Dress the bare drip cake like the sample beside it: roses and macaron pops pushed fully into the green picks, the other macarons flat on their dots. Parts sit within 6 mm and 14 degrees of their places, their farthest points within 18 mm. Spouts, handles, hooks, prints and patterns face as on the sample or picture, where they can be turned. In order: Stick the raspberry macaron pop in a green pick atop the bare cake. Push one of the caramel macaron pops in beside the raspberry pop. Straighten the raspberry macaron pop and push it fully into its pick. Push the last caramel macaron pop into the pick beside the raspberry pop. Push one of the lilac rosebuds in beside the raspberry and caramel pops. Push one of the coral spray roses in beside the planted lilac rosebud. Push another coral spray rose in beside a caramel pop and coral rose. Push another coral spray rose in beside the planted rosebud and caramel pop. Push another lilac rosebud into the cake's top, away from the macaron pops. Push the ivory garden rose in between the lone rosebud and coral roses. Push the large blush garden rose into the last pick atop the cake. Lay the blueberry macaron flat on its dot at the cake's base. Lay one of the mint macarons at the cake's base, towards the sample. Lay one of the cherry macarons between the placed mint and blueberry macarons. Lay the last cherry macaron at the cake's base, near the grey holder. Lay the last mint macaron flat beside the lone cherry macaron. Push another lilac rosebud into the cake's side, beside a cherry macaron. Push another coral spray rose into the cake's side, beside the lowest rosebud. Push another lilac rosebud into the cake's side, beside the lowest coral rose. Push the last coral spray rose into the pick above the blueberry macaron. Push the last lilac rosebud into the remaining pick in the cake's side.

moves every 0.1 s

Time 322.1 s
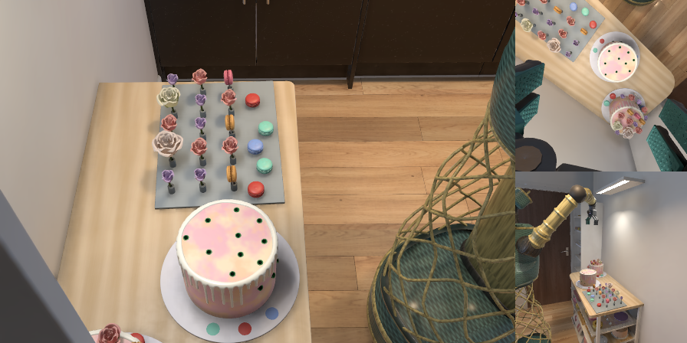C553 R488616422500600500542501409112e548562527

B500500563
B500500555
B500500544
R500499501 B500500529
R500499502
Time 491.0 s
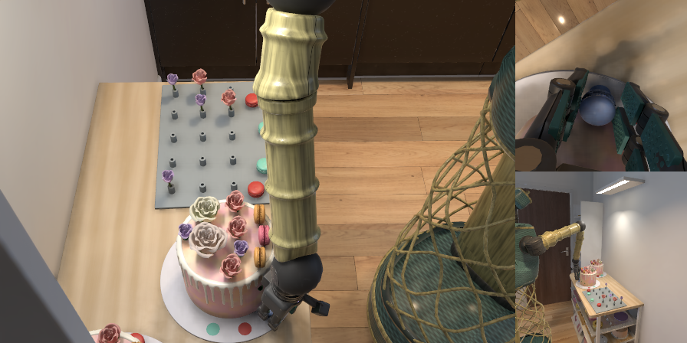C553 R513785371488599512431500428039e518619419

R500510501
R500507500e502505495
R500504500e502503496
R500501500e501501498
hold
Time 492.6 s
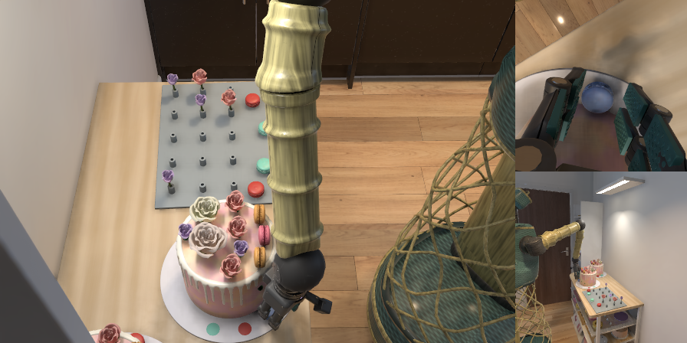C553 R514779370487599512431500428044e519617419

R502466498500503500500e503475512
R501456498500505500500e504468517
R501449500500506499500e504464523
R500446500500506499500
R500446501500506499500
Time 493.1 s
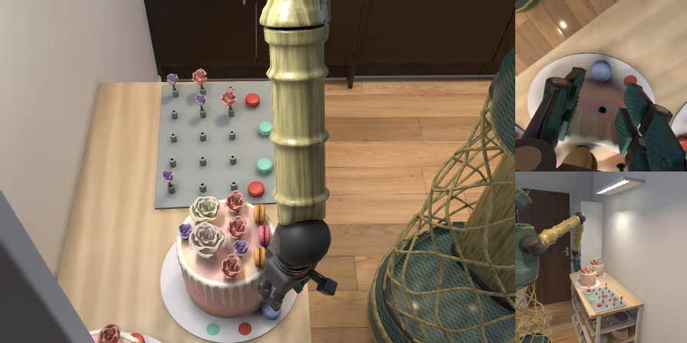C553 R514753370489599512424499435044e521599430

R501448505500508499500e507465529
R502450513500510500505
R505461527500512500500
R508476541501514499500
R509495549501514499500
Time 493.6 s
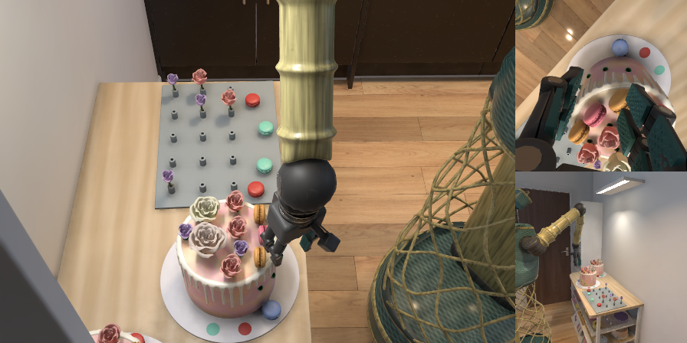C553 R516734381491599513413499451049e525581447

R509509551500513499500e503487519
R509515551500512499500e503491513
R509516550501512499500
R508517550501512499500
R505517551501511500500
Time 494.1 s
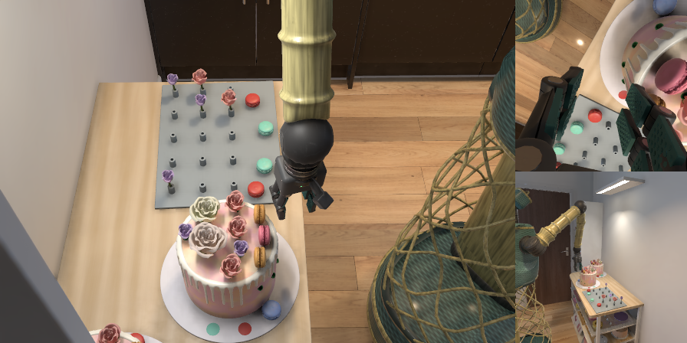C553 R521741412496599515403500474049e526576455

R500517551501512500500e499498506
R496517550501512500500e496501508
R491516548501512500500e493505512
R486516549501512500500e490507516
R482517548501512500500e487510520
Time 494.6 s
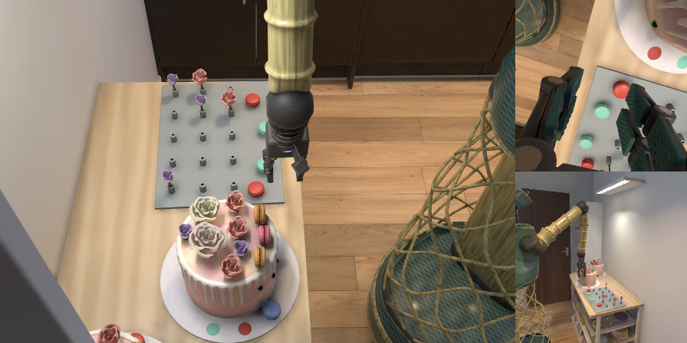C553 R517750436499599516400500495049e523578461

R479518547501512500500e485513522
R478521544501512500500e484517520
R480525540502512500500e483521514
R485531529502510500500e482526501
R490534519501508500500e484529486
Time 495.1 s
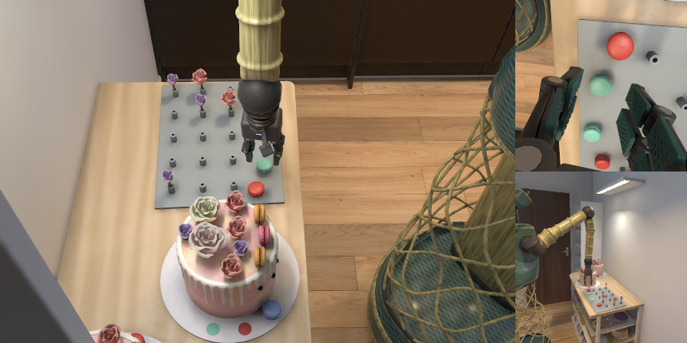C553 R506763459504599517401501517049e513588471

R496528509e489523480
R500517503e495515482
R502507501e499506487
R501501500500500501500e501501492
Re501499496
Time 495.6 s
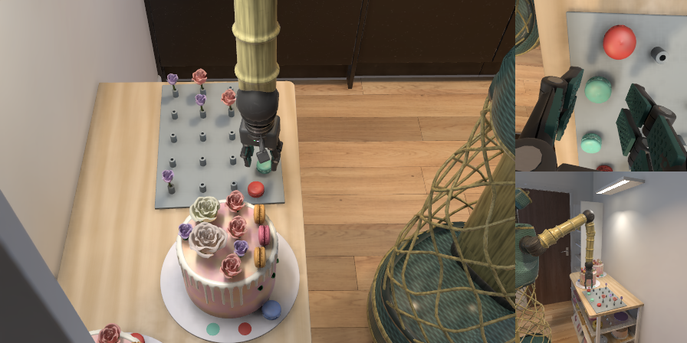C553 R505771461504599517402500520049e510596465

hold
hold
hold
hold
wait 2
R501506501
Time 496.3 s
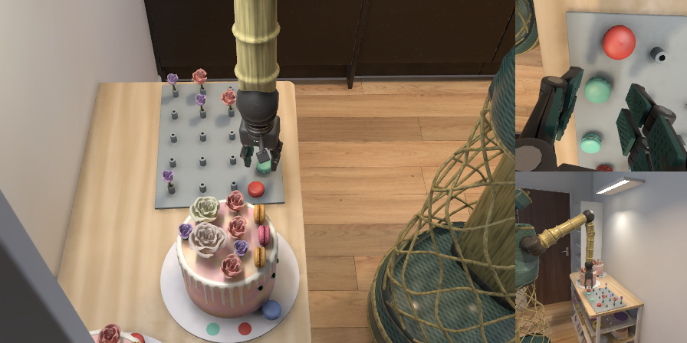C553 R505772461503599517402500520049e510596464

R502514504
R502524506
R502529506
R502525504
R502516503
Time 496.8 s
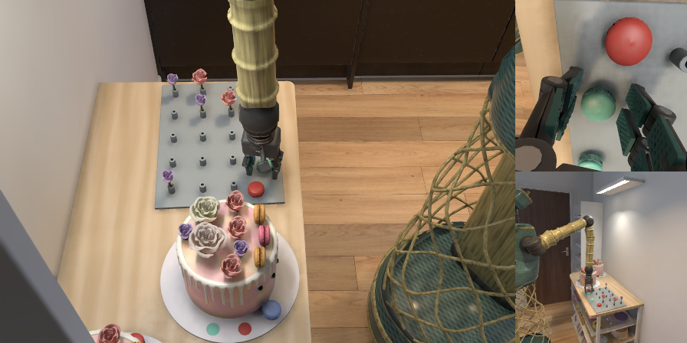C553 R506784464504598517402500520049e508607452

R501507501
hold
hold
R500500501501501500486
hold
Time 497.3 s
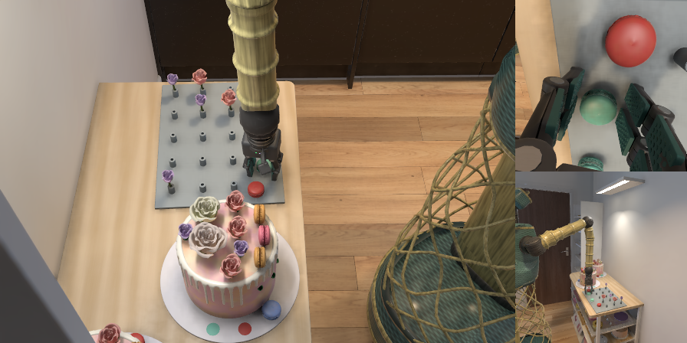C553 R506785464503598517402500520047e508609449

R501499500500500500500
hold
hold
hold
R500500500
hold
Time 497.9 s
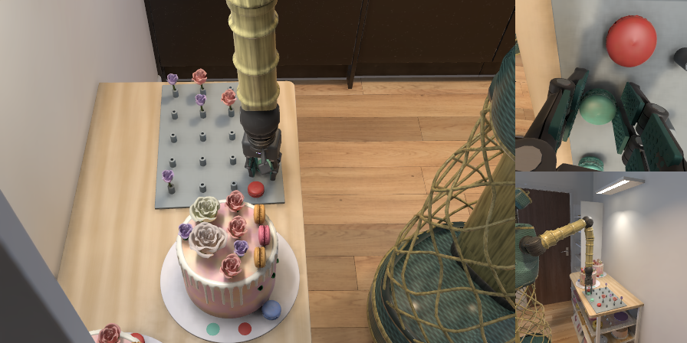C553 R506785464503598517402500520039e508609449

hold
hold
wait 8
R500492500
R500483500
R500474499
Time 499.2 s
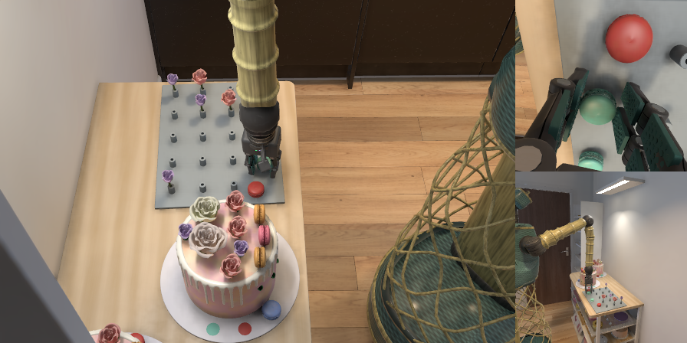C553 R506783464503598517402500520039e508605453

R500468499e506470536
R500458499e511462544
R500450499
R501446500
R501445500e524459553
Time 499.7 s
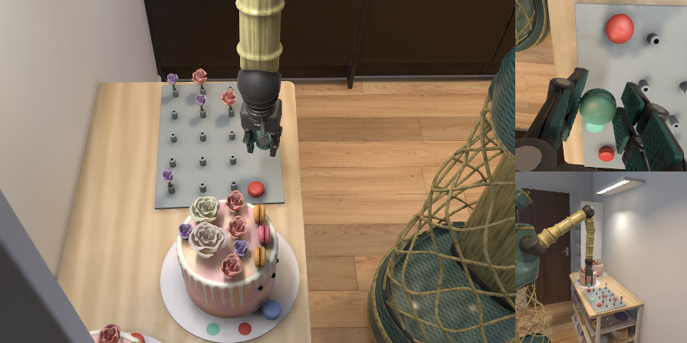C553 R506758464503598517402500521039e516584477

R500445499e528462548
R500445498e530465546
R502445494
R505448489
R510456477
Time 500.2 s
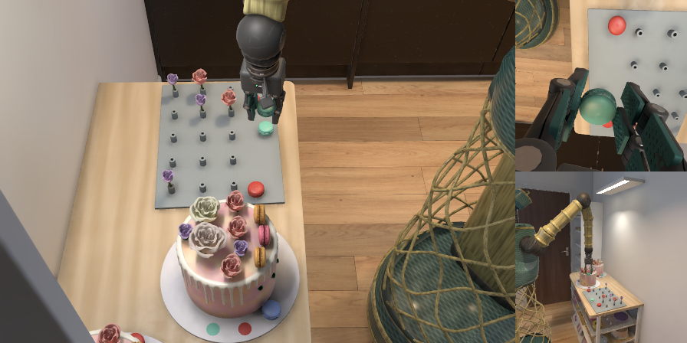C553 R507731463504598517402500521039e532565500

R515466465e519481492
R519481456
R522493450
R523502450
R523506451499501500500e498502454
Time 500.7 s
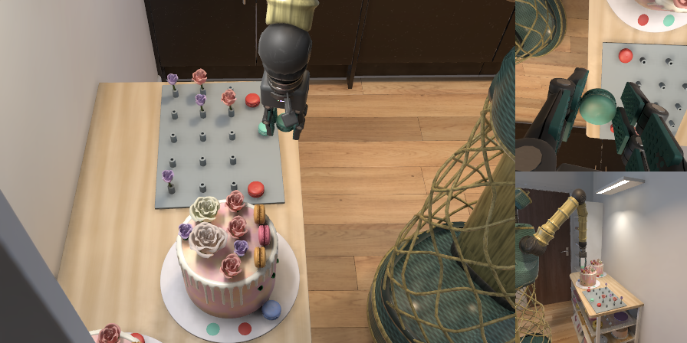C553 R518720439503598518402500521039e537560486

R523507451e500503453
R522507449e500505455
R518507448e499508457
R512507447e497511460
R501508448499501499500e493516465
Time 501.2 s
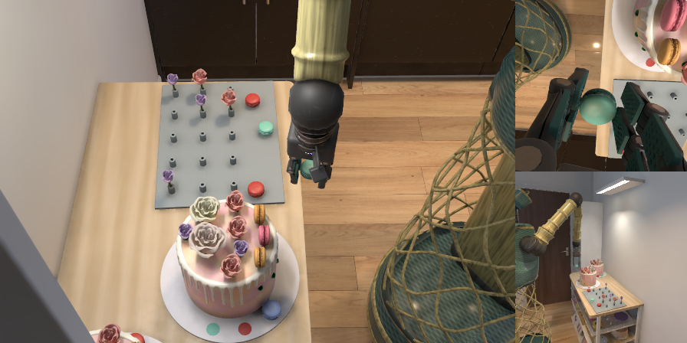C553 R528723412503598518402499522039e537563461

R489508448
R476507452
R467506458e484523482
R460505463499501500500
R457505466499501501500
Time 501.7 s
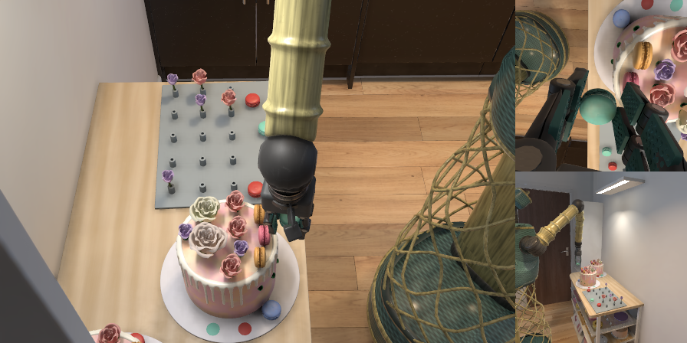C553 R517726389505598518403501522039e529575449

R456505468e484526487
R455505467e486526484
R456507467e486529483
R457511469e486532482
R459521471500501501500e486537479
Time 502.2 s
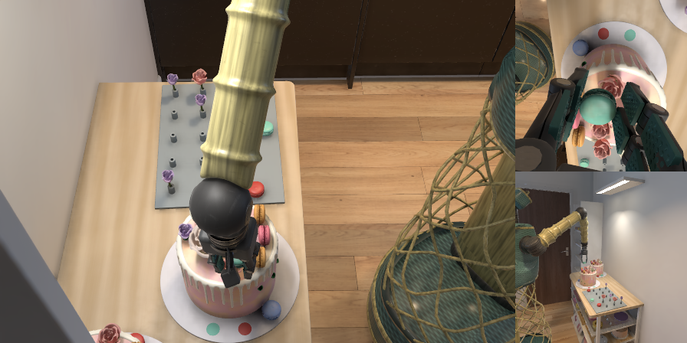C553 R491730369505598517403501523039e521591441

R464531474e486541477
R474542481e488542478
R483549488e490542480
R491553495e491540483
R497554499e493537485
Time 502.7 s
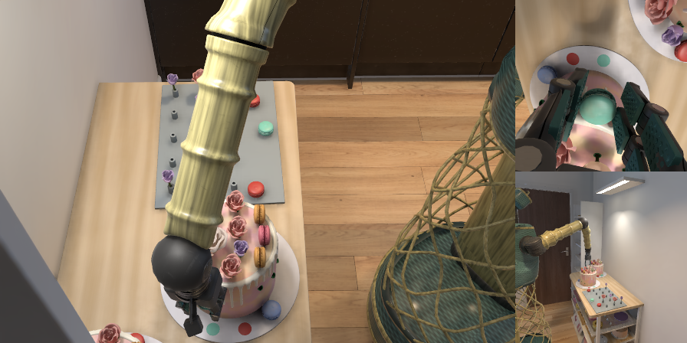C553 R479753359505598518403501524039e514614429

R500552501e495535486
R500547501
R500533501
R500520501
R501508501
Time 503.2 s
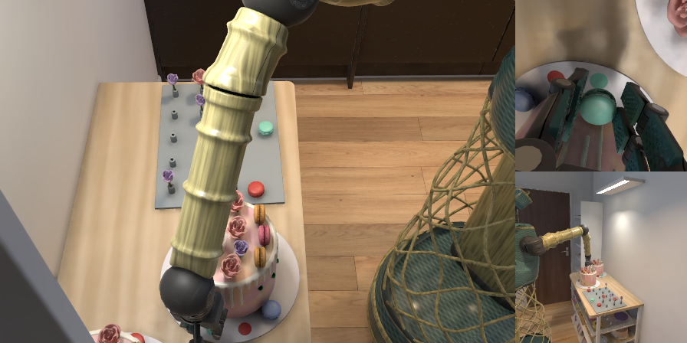C553 R478774360504598517403500523039e512629424

R501503500
hold
R500500500500501500500
hold
hold
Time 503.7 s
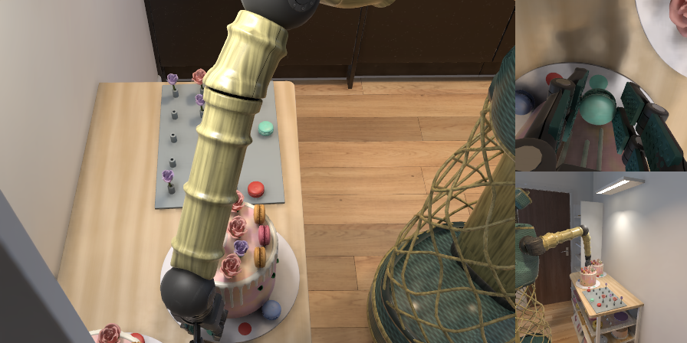C553 R478774360504598517403500524039e512630424

R502510501
R503520501
R502523502
R501520503
R501515503e501510494
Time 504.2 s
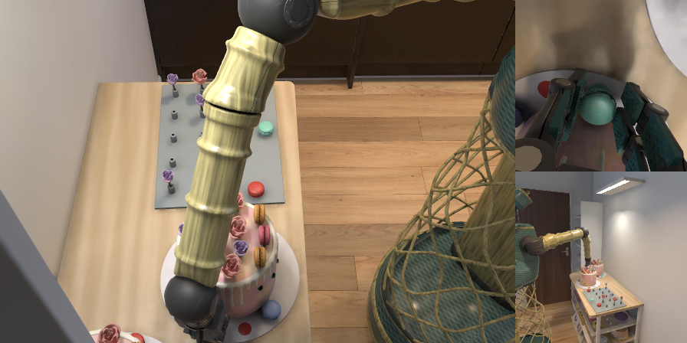C553 R479783361505598517403500524039e511636423

R501510501e502506494
R501507499e500506498
R501505500
hold
hold
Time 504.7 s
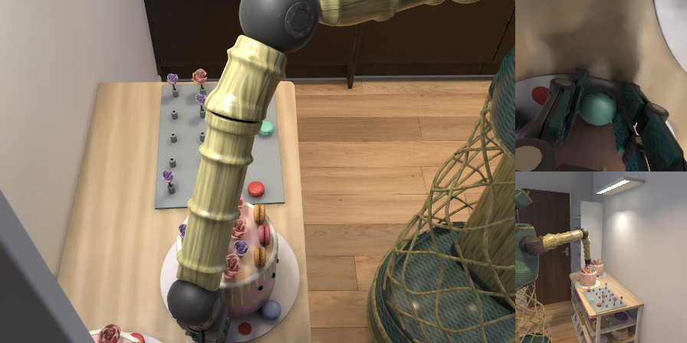C553 R480787361504598517403500524039e511639422

R500501500500500500510
R500501500500500500505
hold
R500496499
R500490498
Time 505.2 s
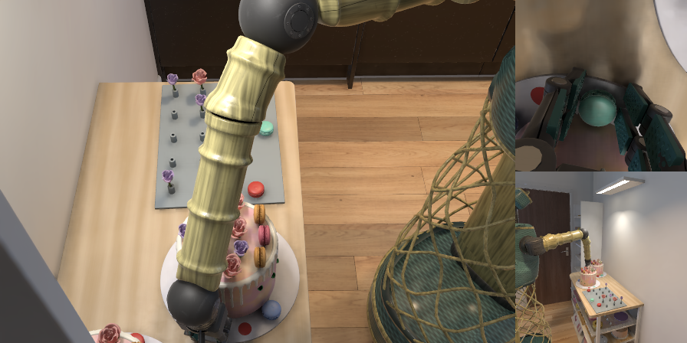C553 R479787361504598517403500524044e511639422

R499484497
R499481497
R500476497500499500500
R500469497500498500500e504475504
R500460498500496500500e504469508
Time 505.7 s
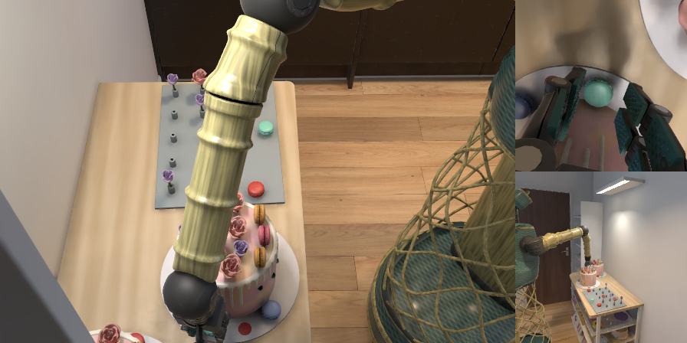C553 R479775359504599517403500523044e512630424

R501451499499494500500e504463512
R500446500499494500500
R500445500500494500500
R502447503500493499500e506464517
R505447506500492499505
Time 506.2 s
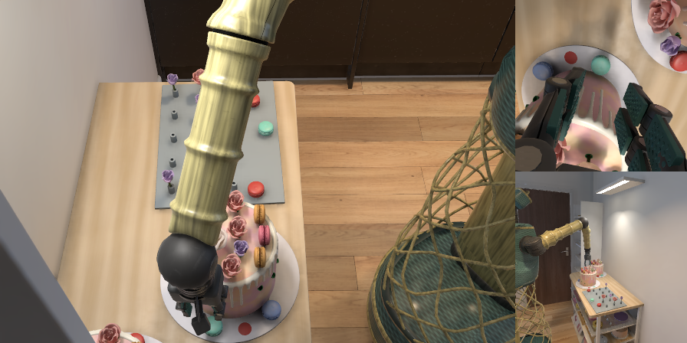C553 R479747360502599516401500511044e515609432

R511453516500490500500
R517459526500488500500
R523471535500488500500e508463534
R526483541500488500500e508467533
R529493544500488499500e507473532
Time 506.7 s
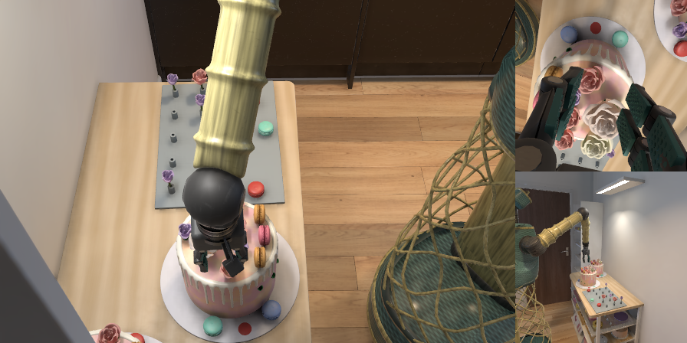C553 R489728375498599515400499490049e519588449

R529498545500488499500e507476531
R529501545500488500500
R528501546501488500500
R526501547501488499500
R523500549500488499500e508483530
